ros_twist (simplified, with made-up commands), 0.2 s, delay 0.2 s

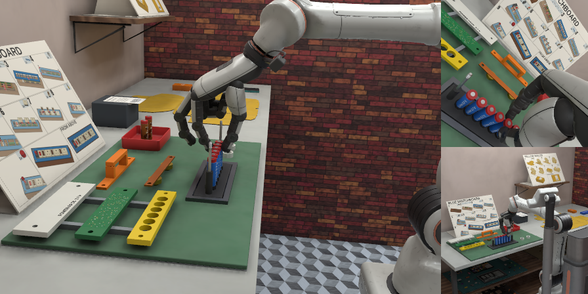R 543 -22 87, -3 -17 -99, 100 0 -3, 36, tips 30 48 177, 30 83 178, 6 127 178, -14 57 94, -30 56 84. Base. Camera 439 895 368, 10 -95 -30, -99 -12 4

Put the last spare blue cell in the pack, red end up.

twist: {linear: {x: 0.000, y: 0.000, z: 0.000}, angular: {x: 0.00, y: 0.00, z: 0.00}}
gripper: {position: 0.038}
thumb: {thumb_x: 0.013, thumb_y: -0.064, thumb_z: 0.008}
index: {index_x: 0.002, index_y: 0.044, index_z: 0.009}
middle: {middle_x: 0.000, middle_y: 0.000, middle_z: 0.000}
ring: {ring_x: 0.000, ring_y: 0.000, ring_z: 0.000}
little: {little_x: 0.000, little_y: 0.000, little_z: 0.000}
cmd_vel: {linear: {x: 0.000, y: 0.000}, angular: {z: 0.00}}
